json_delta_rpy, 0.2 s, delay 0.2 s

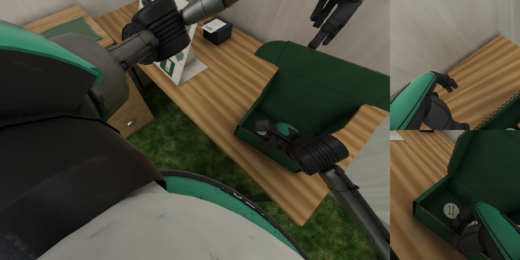R 361 -28 842, -10 17 -98, 99 9 -8, 0, tips 15 39 124, 24 52 126, 6 49 124, -10 43 56, -22 42 51. L 549 4 1064, -11 3 -99, -97 20 11, 73, tips 15 -3 124, 24 -91 126, 6 -91 125, -10 -41 65, -22 -39 59. Base. Head 35 59. Camera 92 38 1309, 34 30 -89, 57 -82 -5

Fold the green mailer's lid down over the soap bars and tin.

{"left": {"position": {"x": -35.6, "y": 2.5, "z": -11.4}, "rotation": {"roll": 0.2, "pitch": 0.2, "yaw": 0.0}}}
